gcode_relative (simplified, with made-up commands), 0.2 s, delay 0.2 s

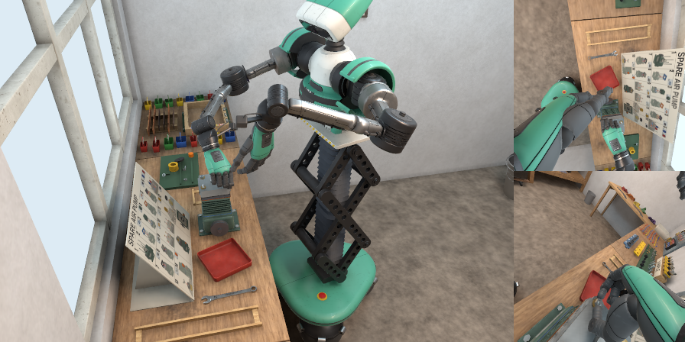R 487 113 193, 0 1 -100, -9 100 1, 4, tips 17 32 107, 19 58 109, 6 43 74, -10 40 66, -21 39 59. L 501 302 450, 32 -85 -41, 8 -41 91, 10, tips 69 -88 87, 29 -109 120, 5 -116 127, -18 -110 121, -41 -93 104. Base. Camera 838 1257 1057, -31 -77 -56, -91 40 -4

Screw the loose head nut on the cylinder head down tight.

T1 G91 G1 X0.3 Y-1.1 Z-0.7 A-0.1 B-0.4 C-16.8 S0.0
T1 M100 (thumb) 0.6 5.1 -2.8
T1 M100 (index) 1.3 -4.9 -3.1
T1 M100 (middle) 0.0 0.0 -1.0
T1 M100 (ring) 0.0 0.0 -1.5
T1 M100 (little) 0.5 0.0 -1.0
T2 G91 G1 X0.0 Y0.0 Z0.0 A0.0 B0.0 C0.0 S9.7
